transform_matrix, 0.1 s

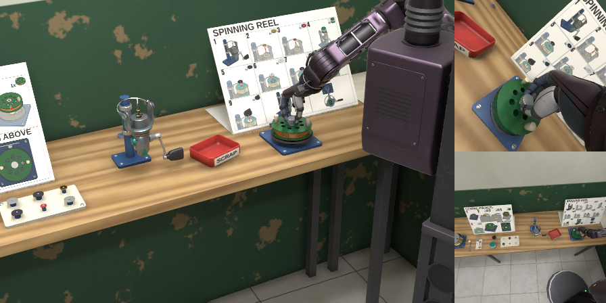R 506 -228 830, 0 0 -100, 99 -15 0, 17, tips 13 25 104, 20 54 105, 4 55 105, -8 34 48, -18 34 43. Base. Camera -491 1082 1620, 60 -64 -48, -73 -68 -2
matrix: 0.149 0.989 -0.003 0.506 0.989 -0.149 0.001 -0.228 0.001 -0.003 -1.000 0.830; gripper: 0.017; thumb: 0.013 0.025 0.104; index: 0.020 0.054 0.105; middle: 0.004 0.055 0.105; ring: -0.008 0.034 0.048; little: -0.018 0.034 0.043
base: 0.000 0.000 0.000

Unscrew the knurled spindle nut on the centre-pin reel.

matrix: -0.289 0.957 -0.002 0.506 0.957 0.289 -0.001 -0.228 0.000 -0.002 -1.000 0.830; gripper: 0.002; thumb: 0.014 0.046 0.096; index: 0.018 0.044 0.101; middle: 0.004 0.045 0.101; little: -0.018 0.034 0.044
